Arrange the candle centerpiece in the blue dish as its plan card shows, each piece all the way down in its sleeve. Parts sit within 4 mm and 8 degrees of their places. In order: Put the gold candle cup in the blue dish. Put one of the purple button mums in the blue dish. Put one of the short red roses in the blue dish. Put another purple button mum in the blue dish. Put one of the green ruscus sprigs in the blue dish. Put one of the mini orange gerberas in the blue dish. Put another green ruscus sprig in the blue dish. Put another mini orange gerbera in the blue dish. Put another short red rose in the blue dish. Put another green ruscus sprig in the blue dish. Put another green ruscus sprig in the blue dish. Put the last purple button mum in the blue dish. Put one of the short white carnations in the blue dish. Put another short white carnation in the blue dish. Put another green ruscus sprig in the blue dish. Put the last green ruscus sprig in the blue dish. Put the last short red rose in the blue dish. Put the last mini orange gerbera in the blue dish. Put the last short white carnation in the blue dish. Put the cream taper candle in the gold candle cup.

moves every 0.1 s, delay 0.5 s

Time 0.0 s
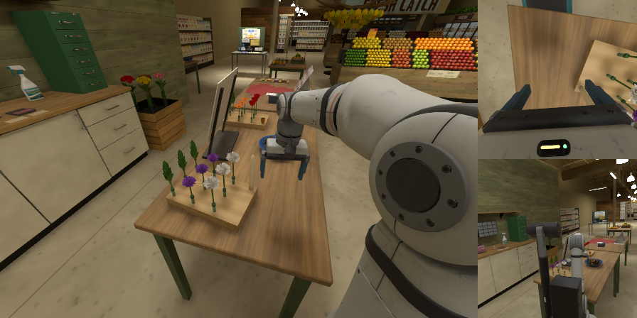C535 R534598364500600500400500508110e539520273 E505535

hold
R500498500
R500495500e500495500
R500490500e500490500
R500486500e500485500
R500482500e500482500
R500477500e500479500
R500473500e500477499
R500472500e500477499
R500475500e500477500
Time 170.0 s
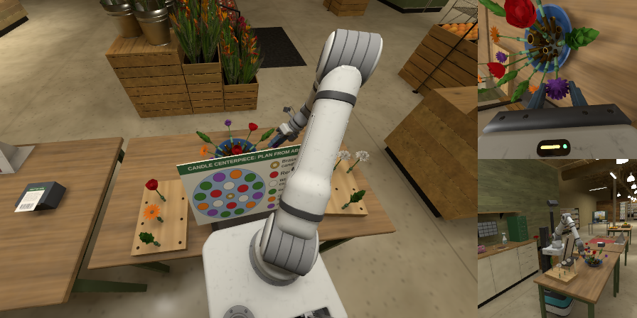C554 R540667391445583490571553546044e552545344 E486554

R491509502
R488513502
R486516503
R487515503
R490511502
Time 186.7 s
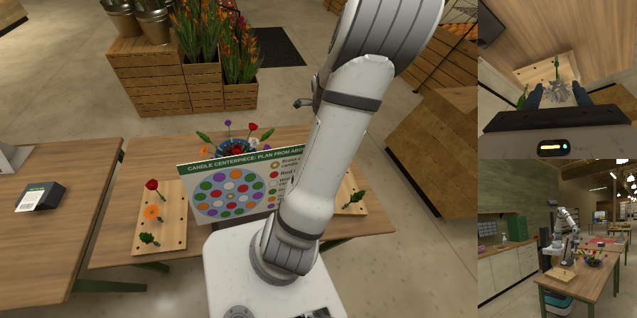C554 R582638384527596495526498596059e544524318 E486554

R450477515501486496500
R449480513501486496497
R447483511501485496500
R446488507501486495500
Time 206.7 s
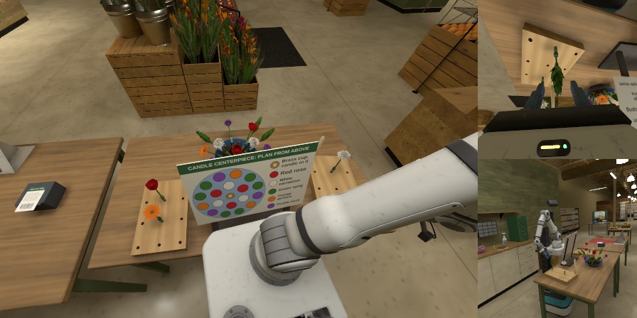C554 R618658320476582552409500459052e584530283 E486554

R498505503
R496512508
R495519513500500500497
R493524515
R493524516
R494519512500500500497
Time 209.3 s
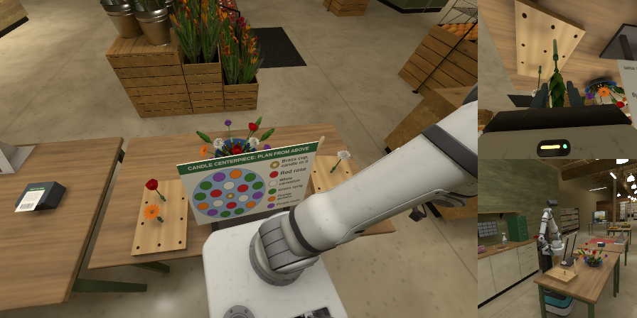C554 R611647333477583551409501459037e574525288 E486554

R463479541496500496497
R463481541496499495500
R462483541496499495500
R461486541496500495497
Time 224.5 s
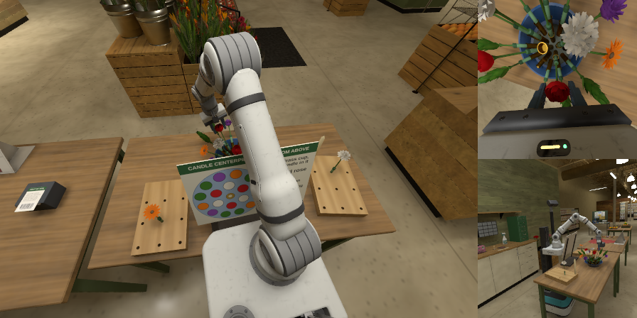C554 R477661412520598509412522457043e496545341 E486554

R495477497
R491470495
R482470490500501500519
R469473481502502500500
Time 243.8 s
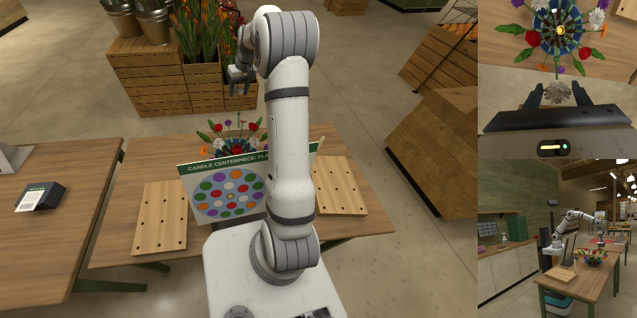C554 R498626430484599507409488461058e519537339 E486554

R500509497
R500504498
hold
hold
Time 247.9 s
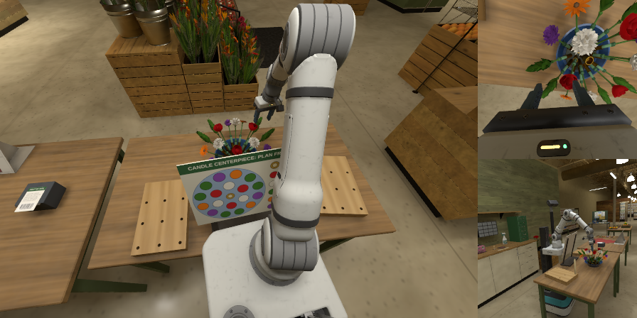C554 R530647413487599508409491460061e532532334 E486554

R558500484502500497497
R558501484502500497497
R558502484501500498497
R556505485500500498497
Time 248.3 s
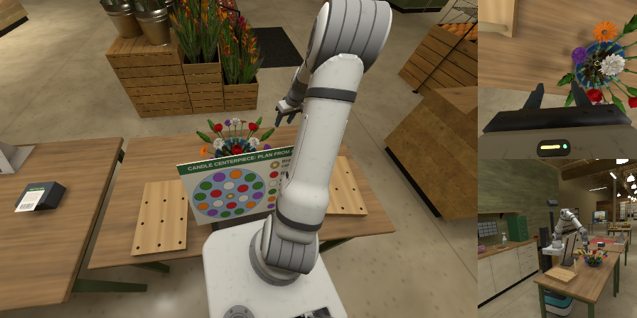C554 R553646406489599510409494460055e541530330 E486554

R551509486500500499497
R538512489500500499497
R522514495500500499497
R508513499500500499497
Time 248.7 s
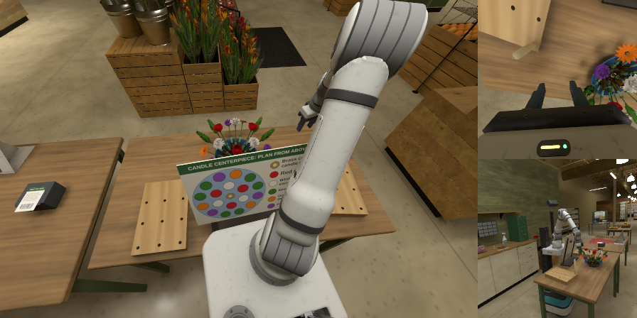C554 R573647400492599512409498459049e551530326 E486554

R501508501500500499497
R500503500500500500497
R499501500500500500497
R500501500500500500496
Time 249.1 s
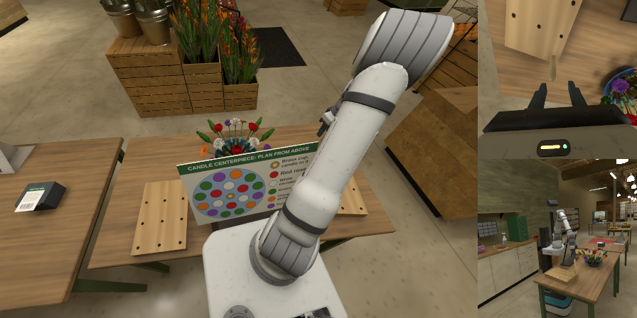C554 R596650394493599513409499459043e560533326 E486554

hold
hold
R499507500
R498515502500500500493
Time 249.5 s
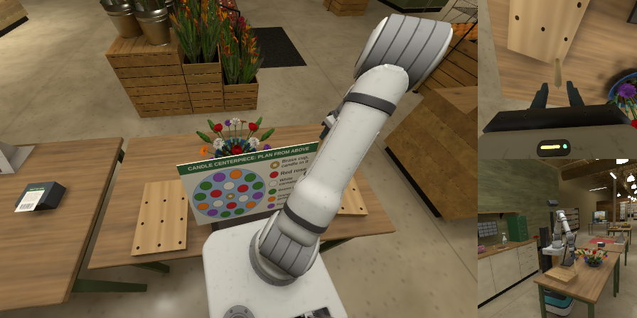C554 R598653394494599513409500459037e562535327 E486554

R497524503
R498526503500500500493
R499523502
R500515502500500500493
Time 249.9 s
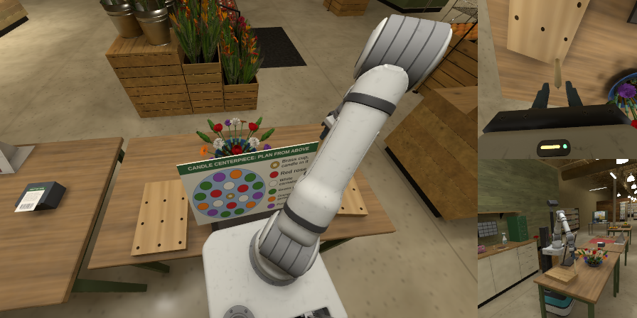C554 R598654394494599512409500459033e562535327 E486554

R500507501
R499506499500500500500
hold
R499506500500500500493
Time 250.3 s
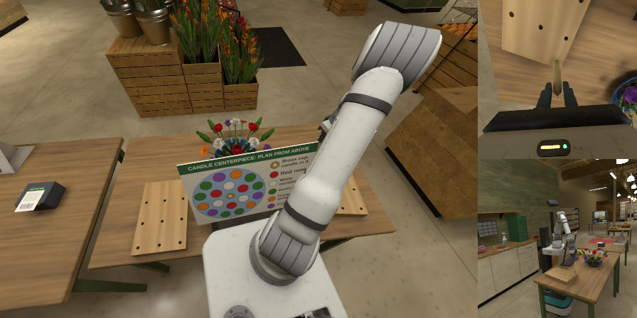C554 R597662395494599512409500459019e564539331 E486554

R500506500500500500504
hold
hold
R499496499
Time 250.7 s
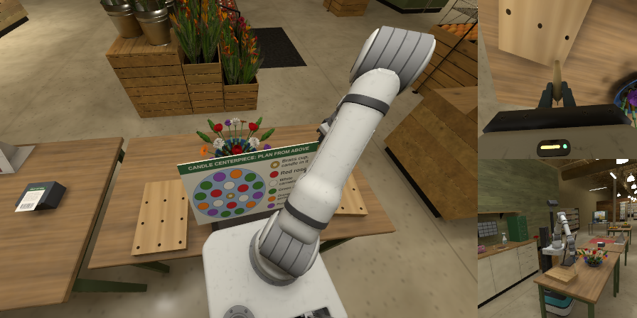C554 R598664396494599513409500459017e565540333 E486554

R499485500
R498470501
R495459501
R484455505
R472455511
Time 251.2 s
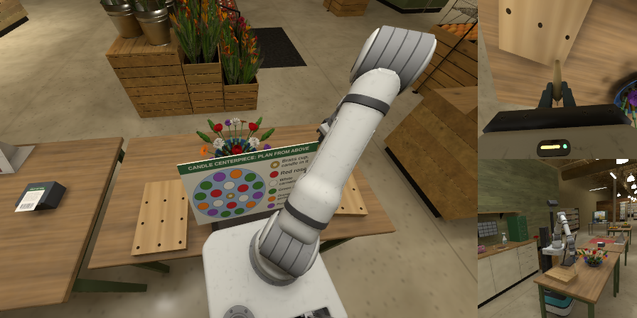C554 R598664396494599514409501459017e565540333 E486554

R462456514
R458458514
R456461513
R454463512
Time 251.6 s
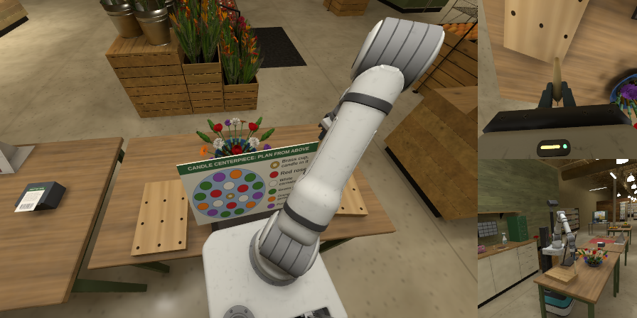C554 R596655396495599513409501459017e562536329 E486554

R452465511
R451466510
R449469508
R447472506
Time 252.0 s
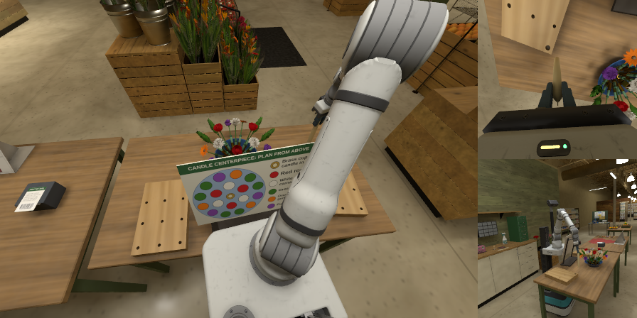C554 R583637400495599513409501459017e551528323 E486554

R445476503
R443480501500500501500
R442486498
R441491496
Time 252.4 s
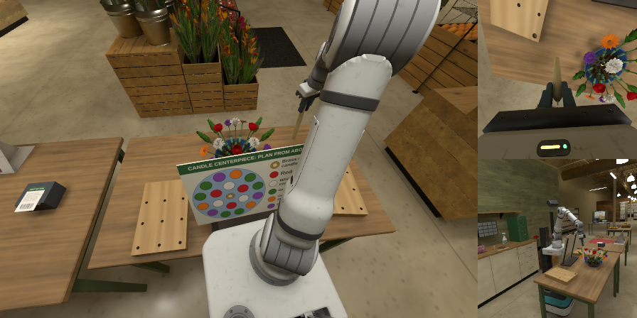C554 R564623405495599513409501459017e542524318 E486554

R441498493
R442505492
R444515491
R447524492
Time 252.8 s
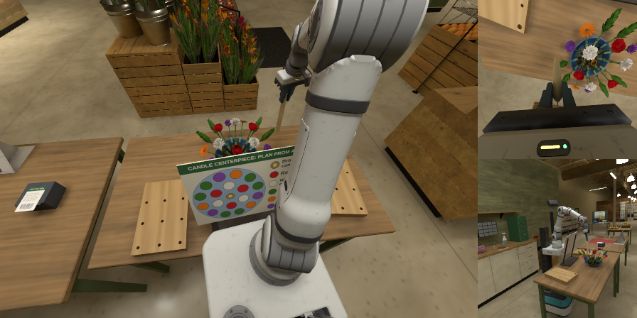C554 R542613407495599513409501459017e533521313 E486554

R454535494
R463541496
R476540498
R486533499
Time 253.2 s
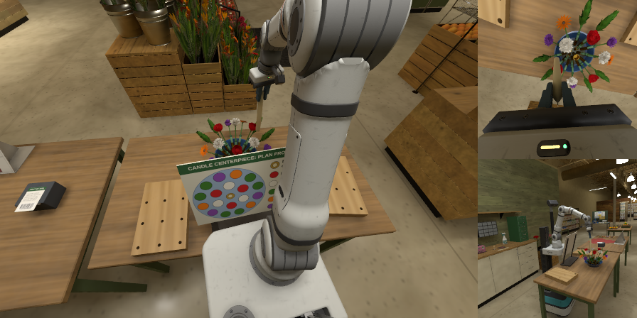C554 R519612404495599513409501459017e526519310 E486554

R495524500
R499516500
R500508500
R500504500
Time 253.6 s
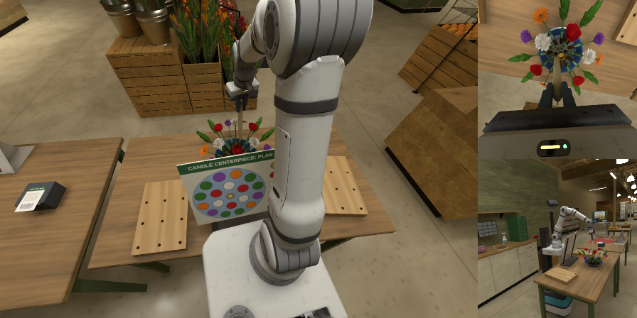C554 R502622402495599513409501459017e520521314 E486554

hold
hold
hold
R501504500
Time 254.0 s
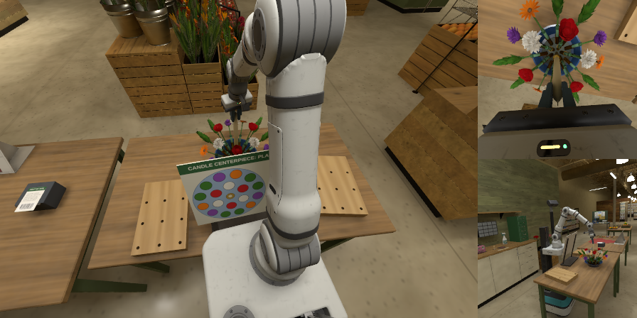C554 R496635402494599513409500459017e517524319 E486554

R500509500501500500500
R500510500
R500506500
R500505500
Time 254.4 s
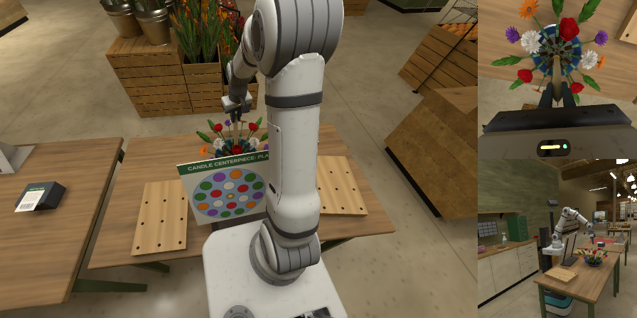C554 R496636402494599513409500459017e517524320 E486554

R500508500
R500512500
R500515499
R500514499
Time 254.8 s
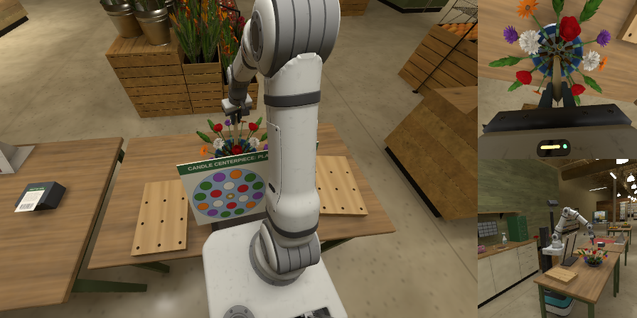C554 R496639402494599514409500459017e517525321 E486554

R500510500
R500507499
hold
R500507500
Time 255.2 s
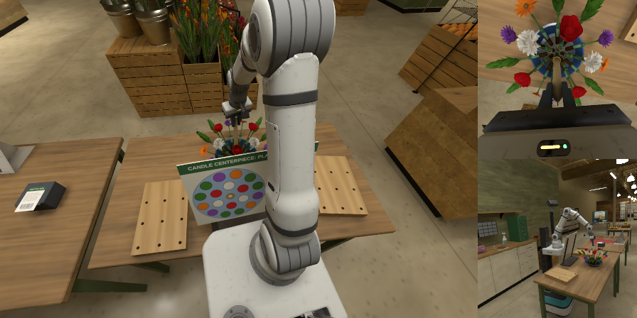C554 R496643402494599514409500459017e516526323 E486554

hold
hold
R500507500499500500520
hold
